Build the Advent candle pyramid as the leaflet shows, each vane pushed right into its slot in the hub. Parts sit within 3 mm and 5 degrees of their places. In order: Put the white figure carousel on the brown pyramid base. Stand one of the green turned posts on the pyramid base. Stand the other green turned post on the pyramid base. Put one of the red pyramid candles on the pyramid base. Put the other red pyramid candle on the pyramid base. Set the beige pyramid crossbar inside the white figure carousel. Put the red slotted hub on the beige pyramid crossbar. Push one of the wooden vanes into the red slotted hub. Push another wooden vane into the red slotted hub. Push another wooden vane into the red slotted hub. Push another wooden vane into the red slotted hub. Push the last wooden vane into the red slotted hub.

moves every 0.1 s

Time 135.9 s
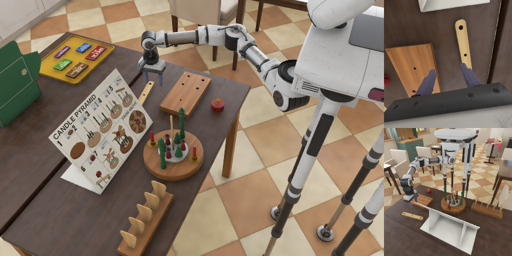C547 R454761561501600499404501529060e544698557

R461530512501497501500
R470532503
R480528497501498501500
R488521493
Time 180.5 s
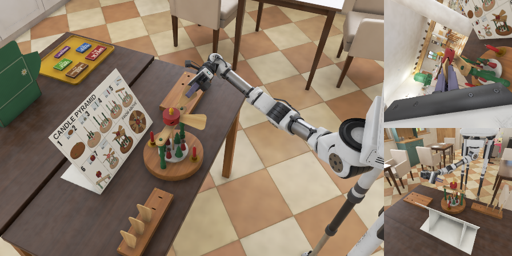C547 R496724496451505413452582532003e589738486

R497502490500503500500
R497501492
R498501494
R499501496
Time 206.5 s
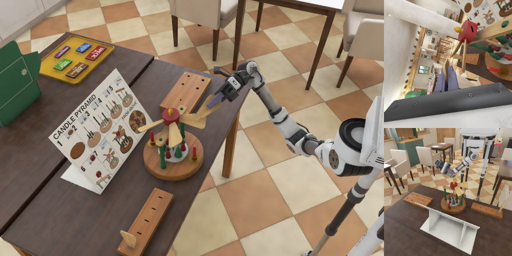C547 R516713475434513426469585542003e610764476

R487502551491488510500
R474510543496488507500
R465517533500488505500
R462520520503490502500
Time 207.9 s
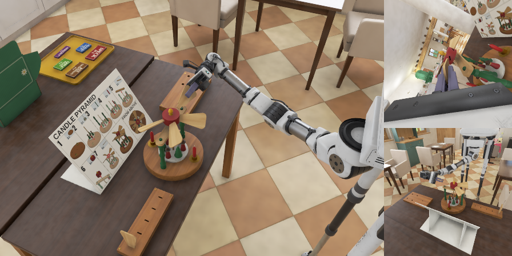C547 R496723496455504411450582529003e585737484

R496503497
R494503496500500499500
R495503497
R496502497
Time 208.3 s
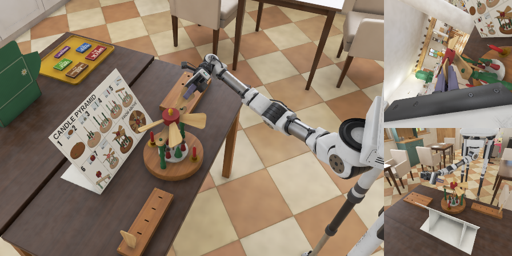C547 R494724494455504411451582529003e584737484

R498501497500501500500
R498501496
R499501495
R498500493
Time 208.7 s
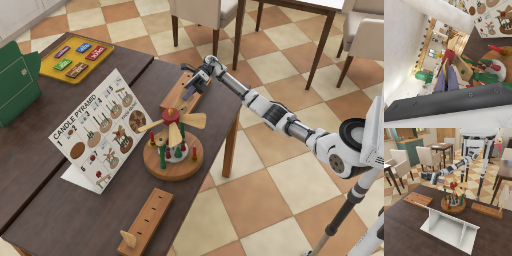C547 R493724492454504411451582529003e584739483

R497500492
R495500491
R494500490
R494500490
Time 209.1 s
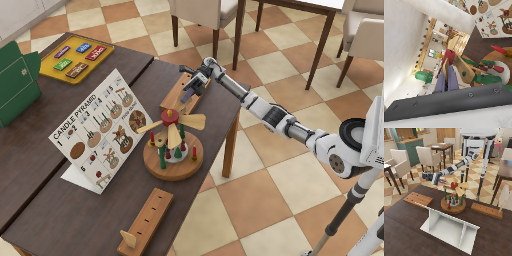C547 R491724489454504411451582529003e584741482

R495500492
R497500495
hold
hold
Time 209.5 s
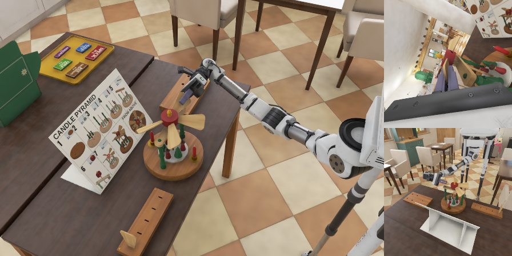C547 R491724487454505411451582529003e584742482

hold
R502501500499502501500
R504501501499504501500
R507502501498509501500
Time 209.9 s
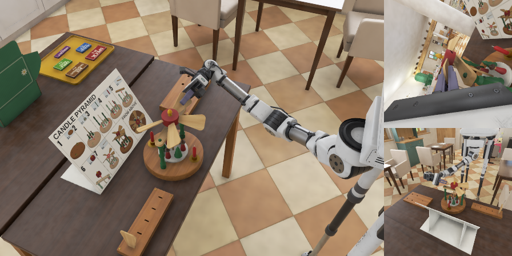C547 R491724488451503413451582531003e586744481

R509502500498513501500
R511502498498516502500
R512501495499517501500
R511501493499519501500
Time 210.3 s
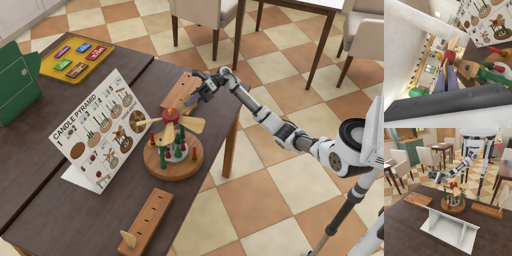C547 R496725486432501427459582539003e598759477

R510501492500519500500e525537475
R509500490500519500500
R508500489500519500500
R507500488500519501500
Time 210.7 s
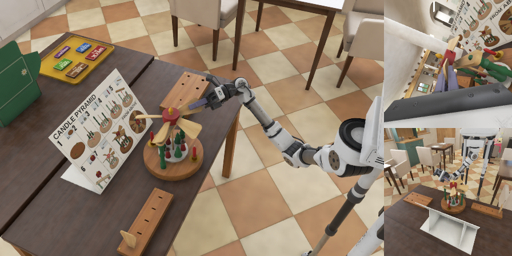C547 R499726483414501449471582549003e608773466

R507500489500518501500
R506500488500518500500
R505500488500519500500
R503500487500519500500
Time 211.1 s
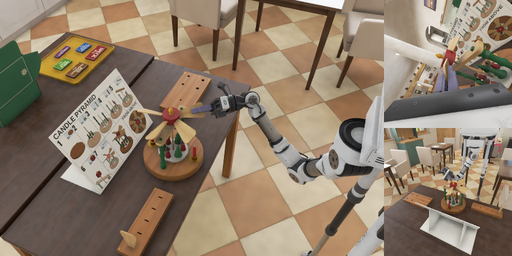C547 R502726478404500474485582555003e613783453

R502500487500519500500
R502500487500519500500
R501500487500519500500
R500500489500517500500
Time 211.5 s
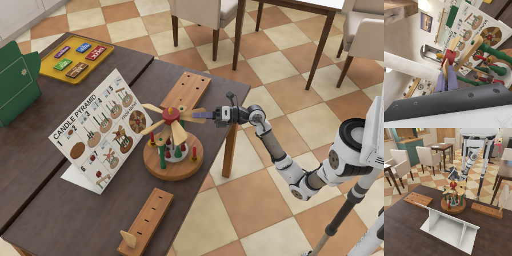C547 R502726473400501500501582557003e614790438

R499500490500515500500
R500500493500511500500
R500500495500507500500
hold
